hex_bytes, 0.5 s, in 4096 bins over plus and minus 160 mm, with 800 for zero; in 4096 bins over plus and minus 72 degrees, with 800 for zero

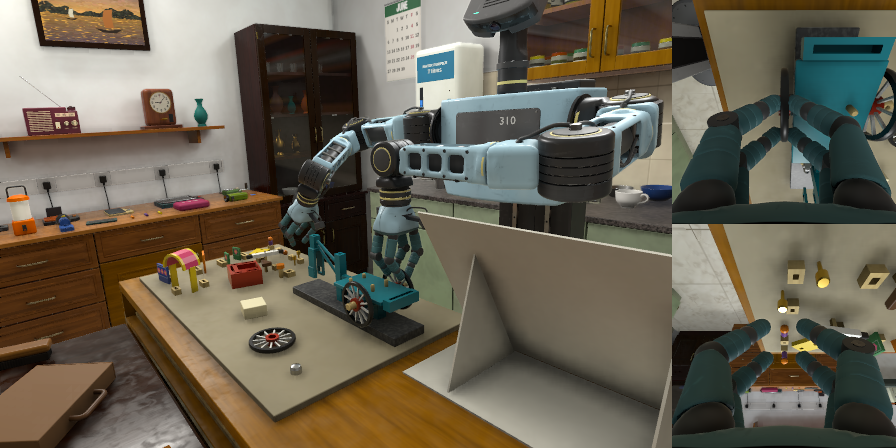R -135 321 1221, -32 85 42, -79 0 -61, 23, tips 18 -20 131, 19 19 131, -19 20 131, -19 -19 131. L 105 293 809, 0 100 0, -81 1 -59, 2, tips 19 9 131, 19 -9 131, -19 -9 131, -19 10 131. Base. Camera 404, -1 23 97, 100 6 0

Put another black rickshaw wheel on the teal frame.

800800800800800800CA9800800800800800800800800800800800800800800800800800800D9E8008BD8318006E58648006EB8638008F5851800800800
